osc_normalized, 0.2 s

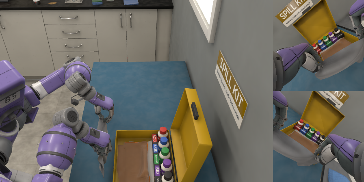R 510 -80 997, 0 0 -100, 100 0 0, 0, tips 14 36 123, 25 47 124, 5 50 123, -10 43 56. L 510 100 997, 0 0 -100, -100 1 0, 0, tips 19 -40 123, 23 -54 124, 7 -48 126, -10 -44 55. Base. Camera 645 -763 1838, 0 78 -62, 100 -1 0

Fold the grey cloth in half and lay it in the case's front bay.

[0.013, -0.016, -0.080, 0.000, 0.000, 0.000, 1.00, 0.000, 0.000, 0.000, 0.000, 0.000, 0.000, 0.000, 0.000, 0.000, 0.000, 0.000, 0.000, 0.008, -0.017, -0.079, 0.000, 0.000, 0.000, 1.00, 0.000, 0.000, 0.000, 0.000, 0.000, 0.000, 0.000, 0.000, 0.000, 0.000, 0.000, 0.000, 0.000, 0.000, 0.000]
